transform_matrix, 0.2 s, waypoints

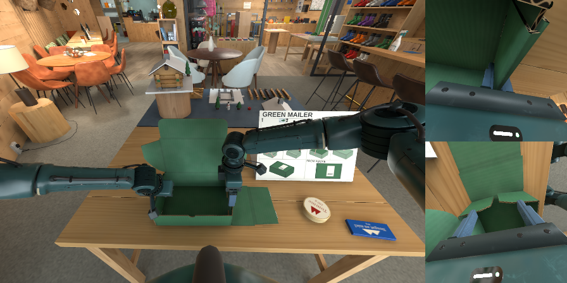R 454 -70 92, 1 -1 -100, -100 2 -1, 88. L 482 186 35, 39 2 -92, 2 100 3, 11. Base. Head -1 39. Camera 112 -1 589, 78 -1 -63, -2 -100 0
right matrix: -0.020 -1.000 0.009 0.454 -1.000 0.020 -0.010 -0.070 0.010 -0.009 -1.000 0.092; gripper: 0.088
left matrix: -0.921 0.023 0.388 0.482 0.032 0.999 0.017 0.186 -0.388 0.029 -0.921 0.035; gripper: 0.011
base: 0.000 0.000 0.000
head: -0.016 0.680

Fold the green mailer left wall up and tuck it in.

right matrix: -0.009 -1.000 -0.001 0.452 -1.000 0.009 -0.017 -0.071 0.017 0.000 -1.000 0.075; gripper: 0.090
left matrix: -0.928 0.014 0.372 0.481 0.026 0.999 0.027 0.188 -0.371 0.035 -0.928 0.017; gripper: 0.008
